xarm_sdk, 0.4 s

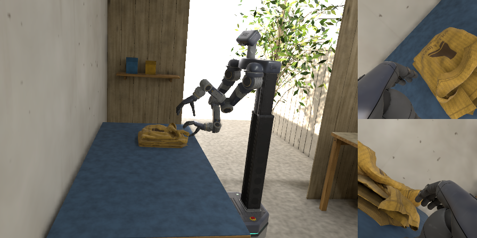R 431 -94 851, 80 0 -60, 60 0 80, 68, tips 15 5 124, 21 88 125, 4 88 125, -12 88 122, -28 91 109. L 488 128 1043, 0 0 -100, -98 20 0, 96, tips 15 8 124, 21 -102 125, 4 -102 126, -13 -103 122, -28 -102 104. Base. Camera 804 2009 1494, -14 -96 -25, -99 12 7
right.set_servo_cartesian([431.2, -94.0, 850.9, 127.0, 0.0, 90.3])
right.set_gripper_position(602)
right.move_thumb(15.4, 5.4, 124.0)
right.move_index(20.9, 88.2, 125.2)
right.move_middle(3.8, 88.4, 125.1)
right.move_ring(-12.2, 88.4, 121.6)
right.move_little(-27.6, 90.6, 108.7)
left.set_servo_cartesian([488.2, 128.1, 1043.4, -179.8, 0.3, -101.7])
left.set_gripper_position(846)
left.move_thumb(15.0, 8.3, 124.2)
left.move_index(21.3, -102.4, 125.4)
left.move_middle(3.9, -102.1, 125.5)
left.move_ring(-12.8, -102.6, 122.0)
left.move_little(-27.9, -101.6, 103.8)
base.move(0.0, 0.0, 0.0)

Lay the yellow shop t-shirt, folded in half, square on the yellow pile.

right.set_servo_cartesian([431.4, -93.9, 849.0, 126.6, 0.2, 90.3])
right.set_gripper_position(600)
right.move_thumb(15.0, 4.9, 124.0)
right.move_index(21.3, 88.6, 125.3)
right.move_middle(3.8, 88.5, 125.0)
right.move_ring(-12.4, 88.5, 121.5)
right.move_little(-27.4, 90.1, 108.7)
left.set_servo_cartesian([488.1, 128.1, 1043.3, -179.8, 0.3, -101.7])
left.set_gripper_position(847)
left.move_thumb(15.0, 8.5, 124.5)
left.move_index(21.2, -101.7, 125.4)
left.move_middle(4.0, -102.3, 125.5)
left.move_ring(-12.7, -102.8, 122.0)
left.move_little(-27.8, -101.2, 103.9)
base.move(-0.1, 0.0, 0.0)
